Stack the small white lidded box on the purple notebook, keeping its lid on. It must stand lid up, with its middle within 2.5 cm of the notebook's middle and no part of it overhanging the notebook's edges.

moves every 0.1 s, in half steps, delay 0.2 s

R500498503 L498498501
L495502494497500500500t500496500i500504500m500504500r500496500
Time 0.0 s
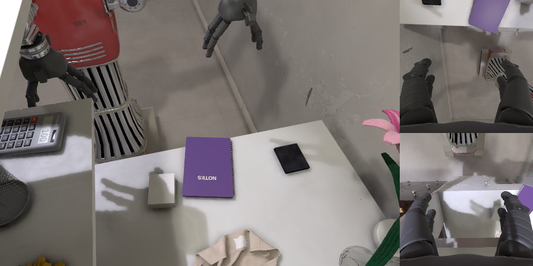C554 R415629371500600500597500525126t518426647i518574647m482574647r482426647e334583371 L526615412500600500403500475126t518574647i518426647m482426647r482574647e519571492

L487508483496502498500t500493500i500508500m500508500r500492500
R500496500 L475520464494504499500t500490500i500510500m500510500r500490500
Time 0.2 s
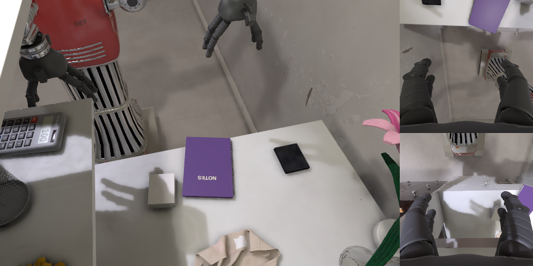C554 R415629371500600500597500525126t518426647i518574647m482574647r482426647e334583371 L526615411500600500403500475126t518574647i518426647m482426647r482574647e519571492

L461530442492506499500t500490500i500510500m500510500r500490500
L451540426489506499500t500491500i500510500m500510500r500490500
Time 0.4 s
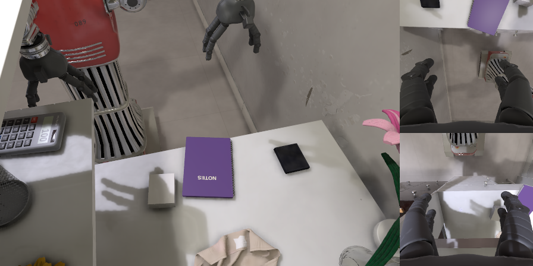C554 R415629371500600500597500525126t518426647i518574647m482574647r482426647e334583371 L523618408500600498403500476116t518567647i518434647m482434647r482566647e519571490

L445544419489504499500t500494500i500504500m500504500r500496500
L443548415489504499500t500495500i500504500m500504500r500496500
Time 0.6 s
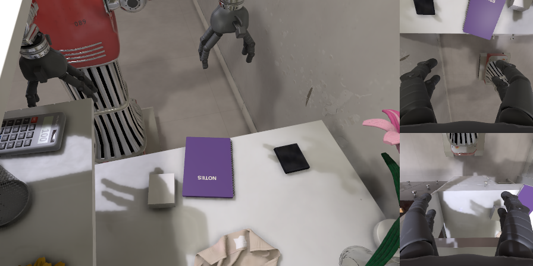C554 R415628371500600500597500525126t518426647i518574647m482574647r482426647e334583371 L518622400501600495402500479103t518560647i518440647m482440647r482560647e518569485

L442548414487506500500t500502501i500507501m500507501r500493501
L444546414487506500500t500488502i500527500m500527500r500473500
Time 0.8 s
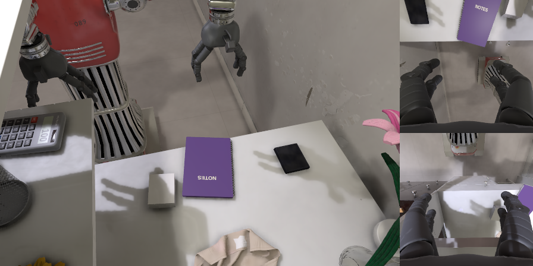C554 R415628371500600500597500525126t518426647i518574647m482574647r482426647e334583371 L512627391502600491402500480098t518557647i518442647m482442647r482558647e516567478

L444546414487506500500t500501500i500501500m500501500r500499500
L443546413486506498500t500500499i500494499m500494499r500506499
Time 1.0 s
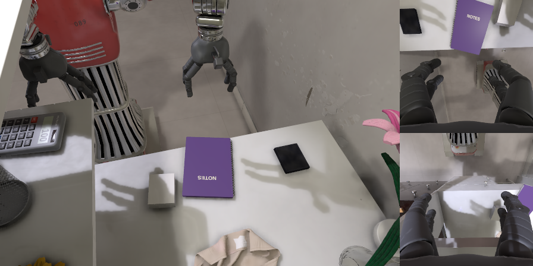C554 R415628371500600500597500525126t518426647i518574647m482574647r482426647e334583371 L507632381502599487402499482088t518555648i518451648m482451648r482549648e515565470

R498498501 L444546417486506498500t500504498
L444546417489504499500t500500499e482518423
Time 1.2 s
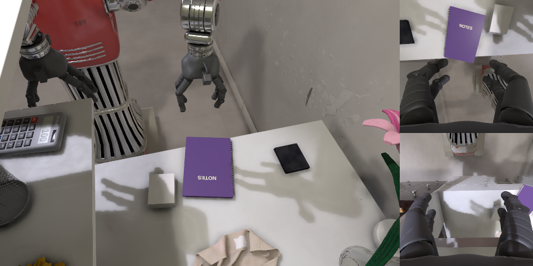C554 R415628371500600500597500525126t518426647i518574647m482574647r482426647e334583371 L501638372502599483401499484088t518555648i518451648m482451648r482549648e512564462

L444546414489504499500e492542420
L444548414489506499500e499558423
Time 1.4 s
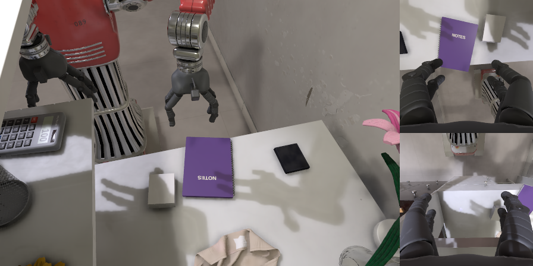C554 R415628371500600500597500525126t518426647i518574647m482574647r482426647e334583371 L495643363503598480401500486092t518555647i518446647m482446647r482554647e509566453

L447550417487506500500e490550427
L448556422487506500500e476540425
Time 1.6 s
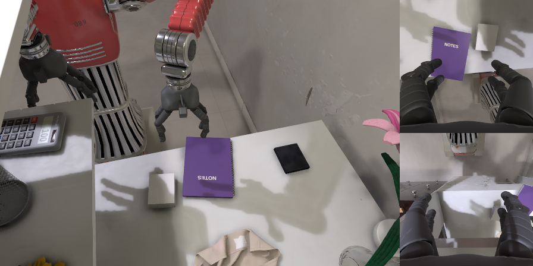C554 R414629371500600500597500525126t518426647i518574647m482574647r482426647e334583371 L491647356503597477401500487093t518555647i518446647m482446647r482554647e509568449

L450562425486506498500e468532432
L457572434489504499500e475546438
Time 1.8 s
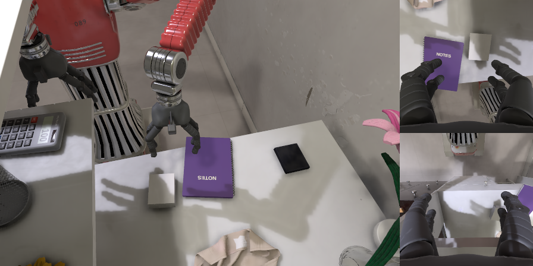C554 R415628371500600500597500525126t518426647i518574647m482574647r482426647e334582371 L485653347502596473401499489093t518555647i518446647m482446647r482554647e508574441

L470578450490504497500e487558450
L481572469e491550462
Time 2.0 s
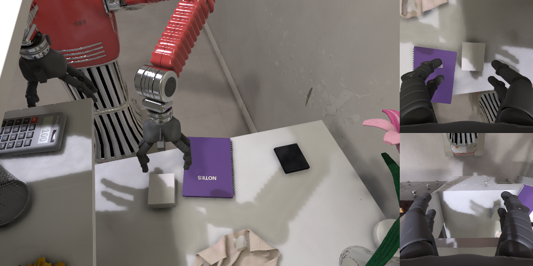C554 R414629371500600500597500525126t518426647i518574647m482574647r482426647e334583371 L480660339502595469400500492093t518555647i518446647m482446647r482554647e504577433

L492552486496500501500e498534481
L496526498e502518493
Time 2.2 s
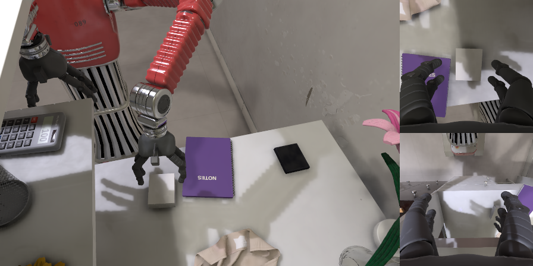C554 R415629371500600500597500525126t518426647i518574647m482574647r482426647e334583371 L477671334503594467400500493093t518555647i518446647m482446647r482554647e502586425

L500510503e504512499
Le499500498
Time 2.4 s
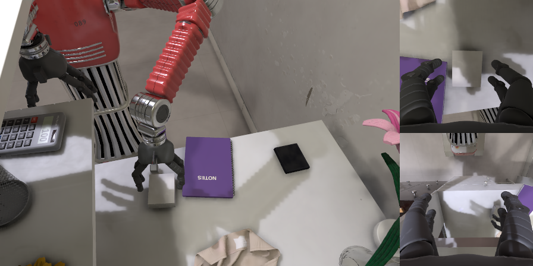C554 R414628371500600500597500525126t518426647i518574647m482574647r482426647e334582372 L476674333502594466400500493093t518555647i518446647m482446647r482554647e502587425

hold
hold
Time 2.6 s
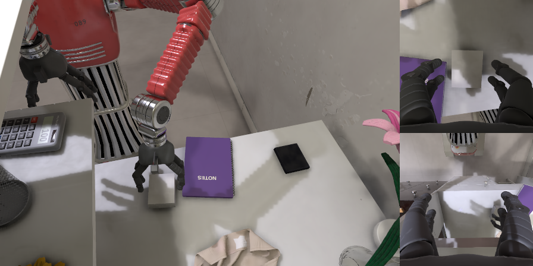C554 R415629371500600500597500525126t518426647i518574647m482574647r482426647e334583371 L476675333502594466400500492093t518555647i518446647m482446647r482554647e503588424

hold
hold
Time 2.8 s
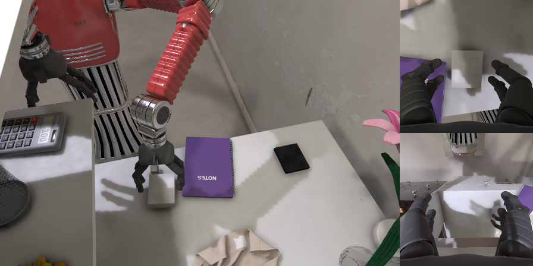C554 R415628371500600500597500525126t518426647i518574647m482574647r482426647e334583371 L476675333502594466400500492093t518555647i518446647m482446647r482554647e502588424

hold
L500494503
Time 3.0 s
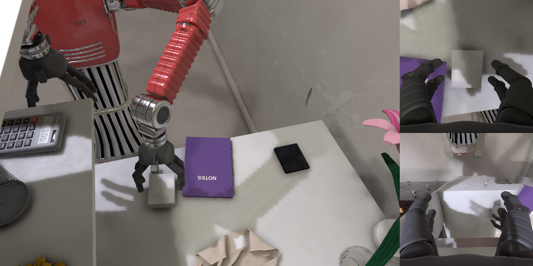C554 R415629371500600500597500525126t518426647i518574647m482574647r482426647e334583371 L476675333502594466400500492093t518555647i518446647m482446647r482554647e502588424

hold
hold
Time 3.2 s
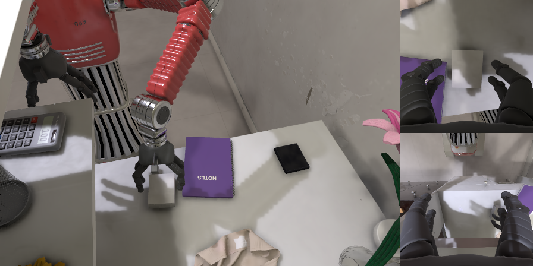C554 R415629371500600500597500525126t518426647i518574647m482574647r482426647e334583371 L476675333502594466400500493093t518555647i518446647m482446647r482554647e502588424

L500500503t500498500
L500512503t500495500i500503500m500503500r500497500
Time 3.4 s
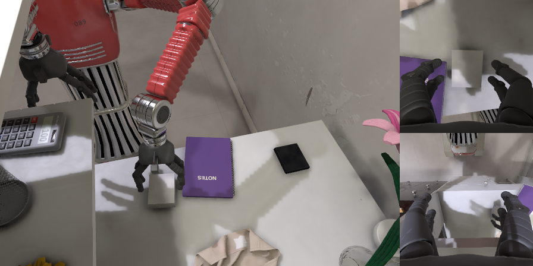C554 R415629371500600500597500525126t518426647i518574647m482574647r482426647e334583371 L476674333502594466400500492093t518555647i518446647m482446647r482554647e502588425

L498528501t500495500e504522495
L500544500t500493500i500509500m500509500r500491500e504536489
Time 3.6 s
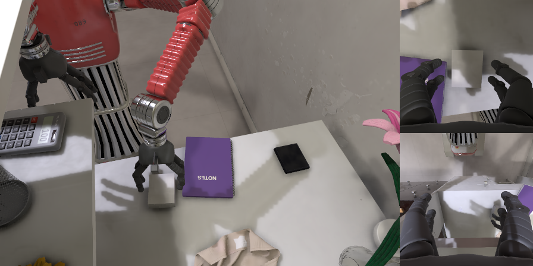C554 R415629371500600500597500525126t518426647i518574647m482574647r482426647e334583371 L476675334502594466400500492090t518552647i518446647m482446647r482554647e502588424

L500550500t500500499i500502500m500502500r500498500e501534489
L500540500t500501500i500503500m500503500r500497500e502528493
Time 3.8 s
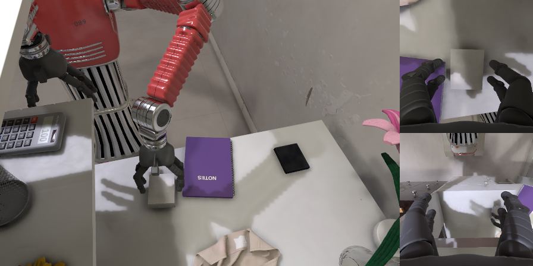C554 R414629371500600500597500525126t518426647i518574647m482574647r482426647e334583371 L476679333502594466400500493085t518550647i518448647m482448647r482552647e503590424

L498526501i500498500m500498500r500501500e502522493
L500510500i500499500m500499500r500501500
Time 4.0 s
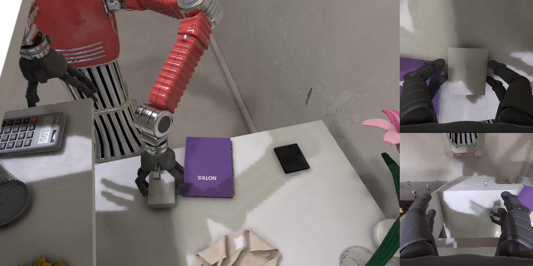C554 R415629371500600500597500525126t518426647i518574647m482574647r482426647e334583371 L476685333502594466400500493082t518549646i518451647m482451647r482549647e503595422

L500502503
hold
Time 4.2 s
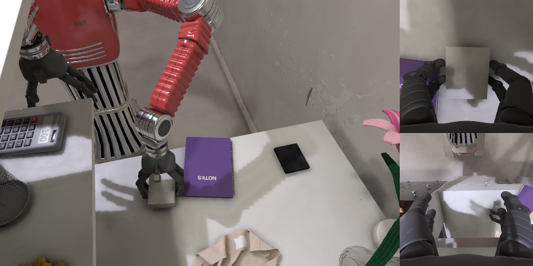C554 R415628371500600500597500525126t518426647i518574647m482574647r482426647e334583371 L476687333502594466400500492083t518550647i518451647m482451647r482549647e503596422

Lt500498500i500501500m500501500r500499500
Lt500494500i500505500m500505500r500495500
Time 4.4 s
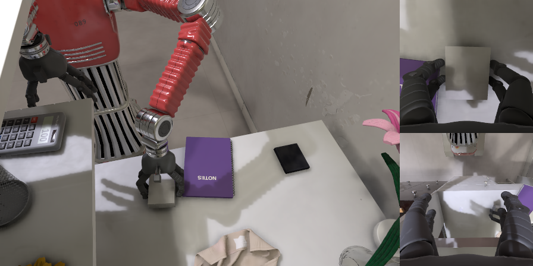C554 R415628371500600500597500525126t518426647i518574647m482574647r482426647e334583371 L476687333502594466400500493083t518550647i518451647m482451647r482549647e503596422

Lt500495500
Li500505500m500505500r500495500
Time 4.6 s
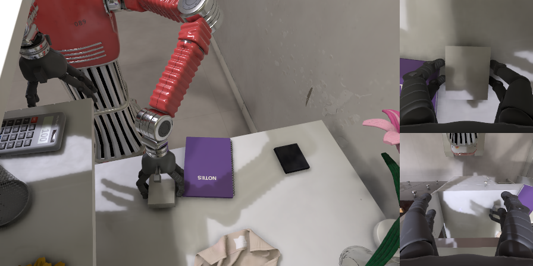C554 R415629371500600500597500525126t518426647i518574647m482574647r482426647e334583371 L476687333502594466400500493079t518548647i518452647m482452647r482548647e503596422

Lt500503500i500500499m500505500r500495500
Lt500500499i500504500m500504500r500496500
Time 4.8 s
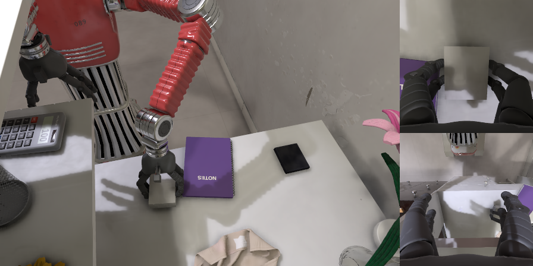C554 R415629371500600500597500525126t518426647i518574647m482574647r482426647e334583371 L476687333502594466400500492075t518546647i518454647m482454647r482546647e503596422

Lt500495500i500510500m500509500r500490500
Lt500491500i500515499m500515499r500485499
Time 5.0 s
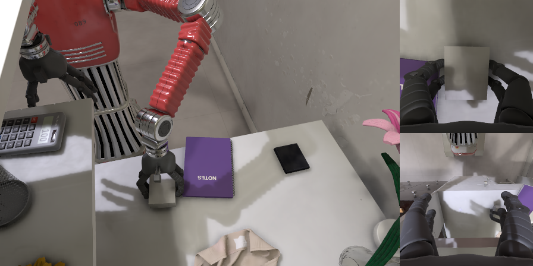C554 R415629371500600500597500525126t518426647i518574647m482574647r482426647e334583371 L476687333502594466400500492076t518547647i518455646m482455647r482545647e503596422

L498494501
L498486501
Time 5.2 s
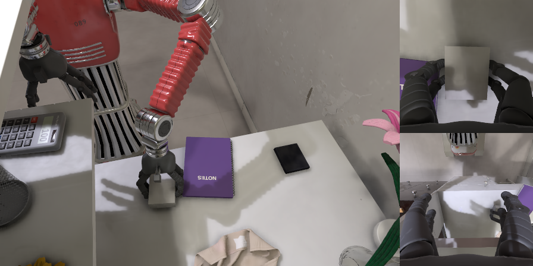C554 R415629371500600500597500525126t518426647i518574647m482574647r482426647e334583371 L476687333502594466400500492073t518545646i518456647m482456647r482545647e503596422

L498474501
L501458502m500512499
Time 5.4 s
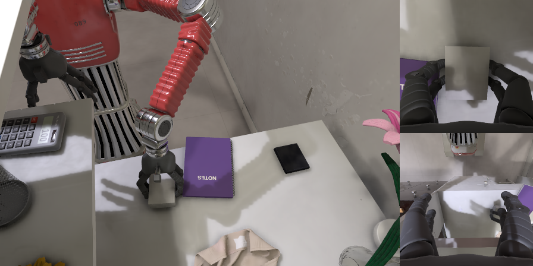C554 R415629371500600500597500525126t518426647i518574647m482574647r482426647e334583371 L476686333502594466400500492071t518545647i518457646m482457647r482545647e503596422

L501450502
L498454501
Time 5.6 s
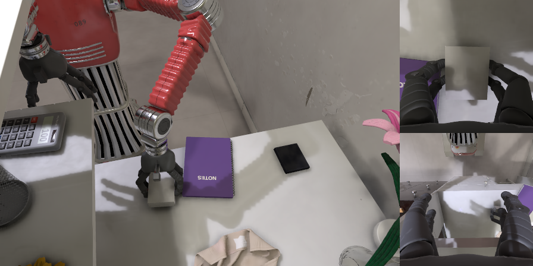C554 R415629371500600500597500525126t518426647i518574647m482574647r482426647e334583371 L476683333502594466400500492071t518545647i518457646m482457647r482545647e503594423

L498466501
hold
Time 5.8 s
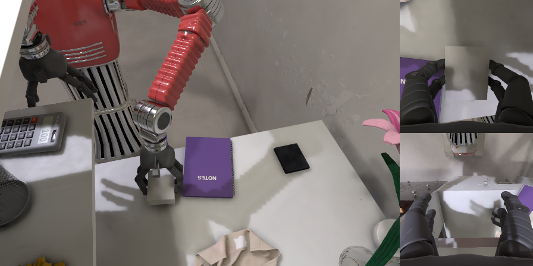C554 R415628371500600500597500525126t518426647i518574647m482574647r482426647e334583371 L476678333502594466400500493071t518545647i518457646m482457647r482545647e503591424

L501492502
hold
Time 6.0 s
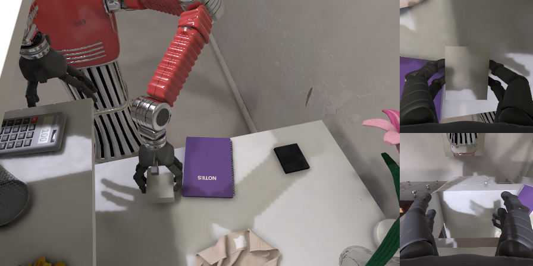C554 R415629371500600500597500525126t518426647i518574647m482574647r482426647e334583371 L476676333502594466400500493071t518545647i518457646m482457647r482545647e503590424

hold
hold
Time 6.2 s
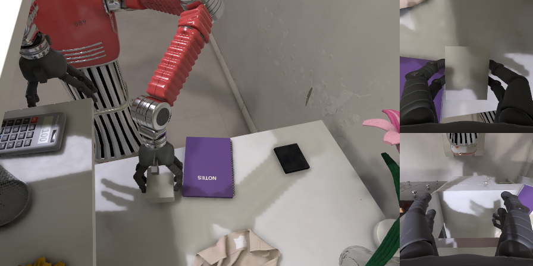C554 R415629371500600500597500525126t518426647i518574647m482574647r482426647e334583371 L476676333502594466400500493071t518545647i518457646m482457647r482545647e503590424

L510492510499502498500
L523486517499504498500
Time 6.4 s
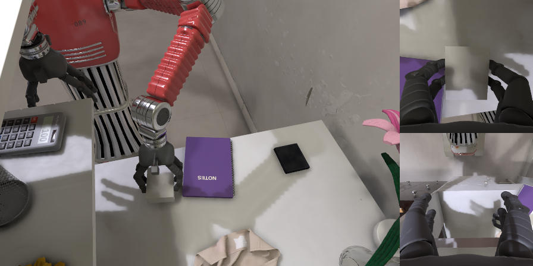C554 R415629371500600500597500525126t518426647i518574647m482574647r482426647e334583371 L476676333502594466400500492071t518545647i518457646m482457647r482545647e503590424

L544480532500506500500e537502542
L561476544501506502500
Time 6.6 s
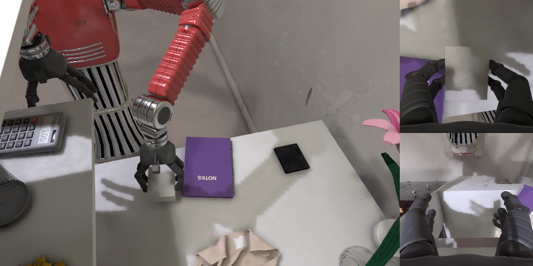C554 R415629371500600500597500525126t518426647i518574647m482574647r482426647e334583371 L478675335502594466400500494071t518545647i518457646m482457647r482545647e505590427

L576482553500506500500
L584486557500506500500
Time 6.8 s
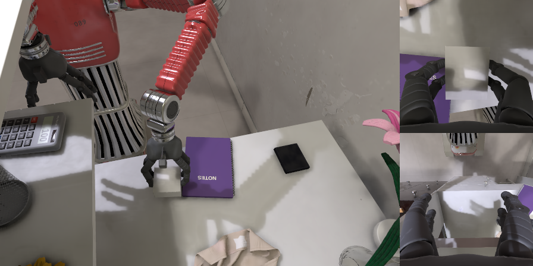C554 R415629371500600500597500525126t518426647i518574647m482574647r482426647e334583371 L485673339501594466400500496071t518545647i518457646m482457647r482545647e510590432

L585494558500506500500
L586504560500506500500e538504569
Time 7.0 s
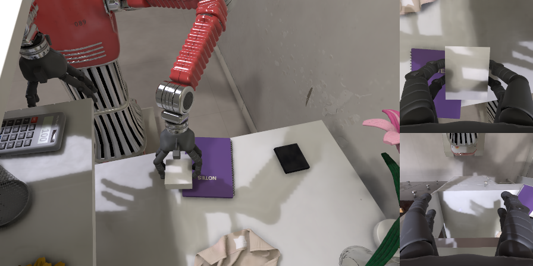C554 R415628371500600500597500525126t518426647i518574647m482574647r482426647e334583371 L493671345501594465400500499071t518545647i518457646m482457647r482545647e515590440

L574526554
L560542542500504500500
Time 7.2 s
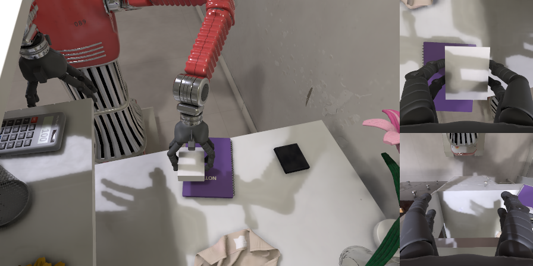C554 R415629371500600500597500525126t518426647i518574647m482574647r482426647e334583371 L502672351500594465400500501071t518545647i518457646m482457647r482545647e520591448

L538548526e511518514
L517540512502500499500e499504496
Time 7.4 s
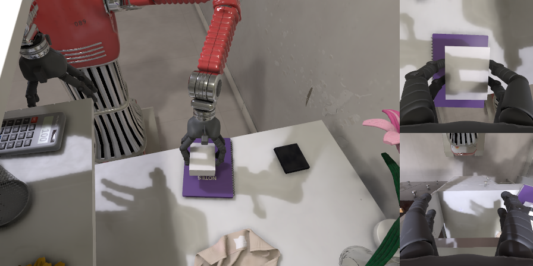C554 R414628371500600500597500525126t518426647i518574647m482574647r482426647e334583371 L509677356499594465400500502071t518545647i518457646m482457647r482545647e522593452

L502526503e495500486
L500518503e497500492
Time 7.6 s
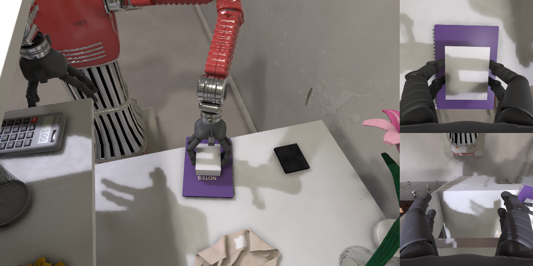C554 R415629371500600500597500525126t518426647i518574647m482574647r482426647e334583371 L511681357499594466400500502071t518545647i518457646m482457647r482545647e522594452

L501508502
hold
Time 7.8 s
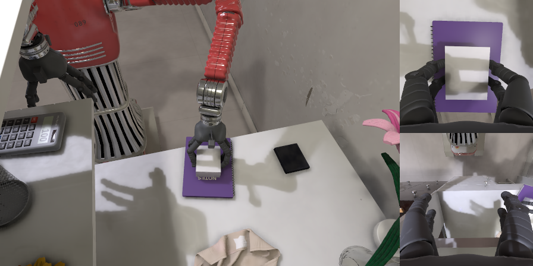C554 R414629371500600500597500525126t518426647i518574647m482574647r482426647e334583371 L511684357499594466400500502071t518545647i518457646m482457647r482545647e522594451

hold
L498502501500500500500t500495499i500509499m500509499r500489499
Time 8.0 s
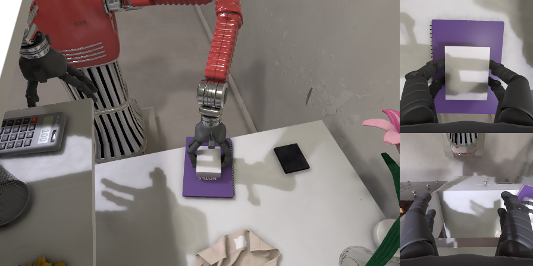C554 R415628371500600500597500525126t518426647i518574647m482574647r482426647e334583371 L511684357499594466400500502071t518545647i518457646m482457647r482544647e522594451

Lt500498500i500503500m500503500r500496500
Lt500501500i500499500m500499500r500501500
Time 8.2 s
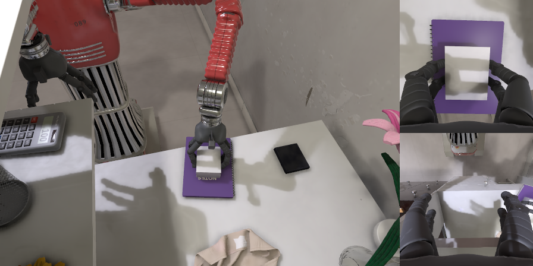C554 R414629371500600500597500525126t518426647i518574647m482574647r482426647e334583371 L511684357499594466400500502071t518545647i518457646m482457647r482544647e522594451

hold
Lt500501500r500501500
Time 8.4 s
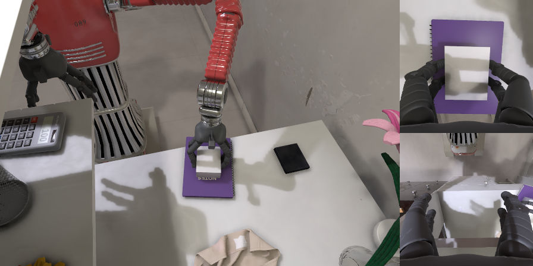C554 R414629371500600500597500525126t518426647i518574647m482574647r482426647e334583371 L511684357499594466400500502074t518546647i518456646m482456647r482545647e522594451

Lt500501500i500499500m500499500r500501500
Lt500503500i500497500m500497500r500503500
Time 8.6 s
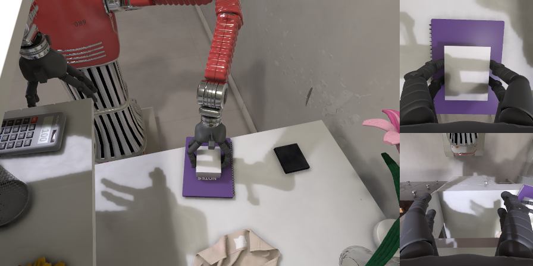C554 R415629371500600500597500525126t518426647i518574647m482574647r482426647e334583371 L511684357499594466400500502075t518546647i518455646m482455647r482546647e522594451

Lt500503500i500497500m500497500
Lt500502500i500497500m500497500
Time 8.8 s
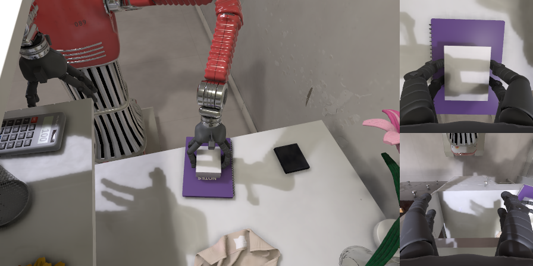C554 R415629371500600500597500525126t518426647i518574647m482574647r482426647e334583371 L511685357499594466400500502077t518548647i518454646m482454647r482547647e522594451

Lr500501500
L500494500i500498500m500498500
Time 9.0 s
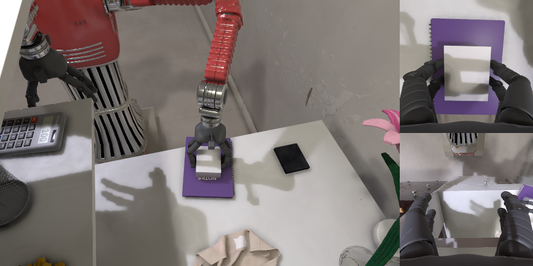C554 R415629371500600500597500525126t518426647i518574647m482574647r482426647e334583371 L511685357499594466400500502081t518549647i518452646m482453647r482549647e522594451

L501484502t500504500i500495500m500495500r500504500
L500470503t500507500i500492500m500492500r500507500
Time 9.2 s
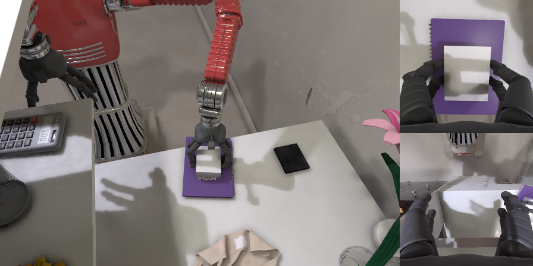C554 R415629371500600500597500525126t518426647i518574647m482574647r482426647e334583371 L511685357499594466400500502081t518549647i518452646m482452647r482549647e522594451

L500450503t500510500i500490500m500490500r500510500
L498434504t500511500i500489500m500489500r500511500
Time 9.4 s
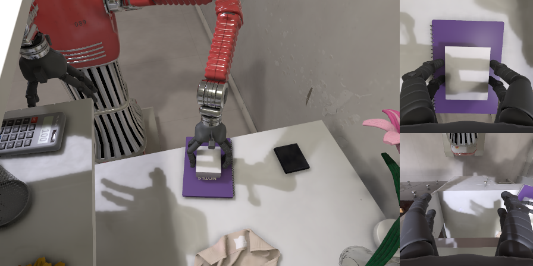C554 R415629371500600500597500525126t518426647i518574647m482574647r482426647e334583371 L511682357499594466400500502089t518553647i518447647m482448647r482552647e522593452

L493422510t500511500i500489500m500489500r500512500
L487416523t500510500i500489500m500489500r500511500
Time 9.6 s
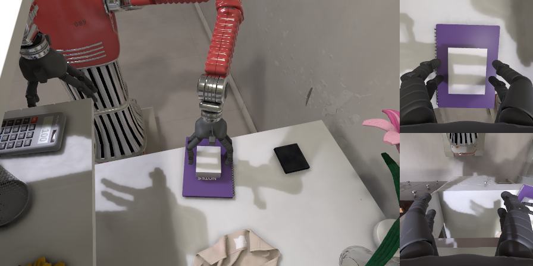C554 R415628371500600500597500525126t518426647i518574647m482574647r482426647e334583371 L511676357499594466400500502103t518560647i518441647m482441647r482559647e522591454

L480424540t500511500i500489500m500489500r500511500
L475436549t500507500
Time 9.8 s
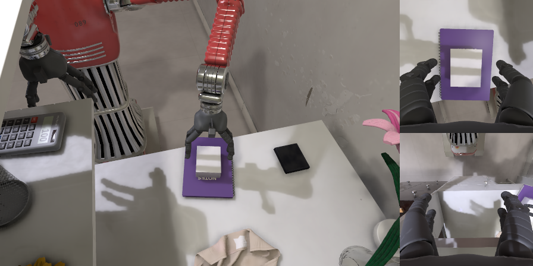C554 R415629371500600500597500525126t518426647i518574647m482574647r482426647e334583371 L510667359499594466400500502118t518567647i518433647m482433647r482567647e522588457

L477456543t500503500
L485472529e508504527
